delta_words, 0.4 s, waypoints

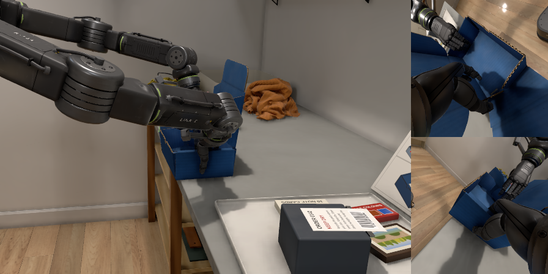R 1 364 955, -2 99 11, -26 -11 96, 8, tips 14 34 103, 13 53 106, 3 56 103, -10 54 102, -23 56 92. L -20 318 1159, 15 93 34, -28 -29 92, 65, tips 13 -5 104, 18 -72 105, 4 -92 105, -10 -90 103, -24 -88 86. Base. Camera 390, 1 28 96, 100 -3 0

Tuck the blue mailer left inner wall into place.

R left 1 down 5 tipaway 0 close 8t503526486i503479492m500499500r500497499l500498500 L left 33 up 47 away 35 tipnear 10 ccw 20 tipleft 6 close 1t500500500i500500500m500502500r500500500l500502501 B500500500
